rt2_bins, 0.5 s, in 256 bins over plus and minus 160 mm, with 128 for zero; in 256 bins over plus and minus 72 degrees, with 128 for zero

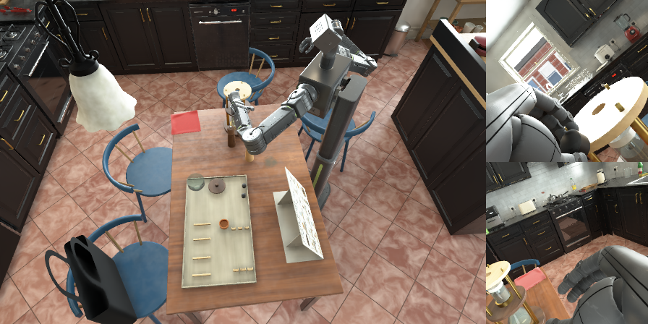R 300 -341 448, 8 86 -50, 100 -9 0, 27, tips 13 20 105, 18 59 106, 3 59 106, -11 60 102, -23 61 92. L 465 180 360, 39 -42 -82, -58 58 -57, 18, tips 13 -23 104, 20 -55 105, 5 -54 105, -8 -35 47, -18 -35 43. Base. Camera -268 1220 1516, 32 -49 -81, -84 -55 0

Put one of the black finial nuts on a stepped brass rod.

0 128 128 128 128 128 128 169 128 128 128 128 128 128 128 128 128 128 128 128 128 128 128 159 52 165 141 140 117 244 129 127 128 128 128 128 128 128 128 128 127 127 128 128 128 128 128 128
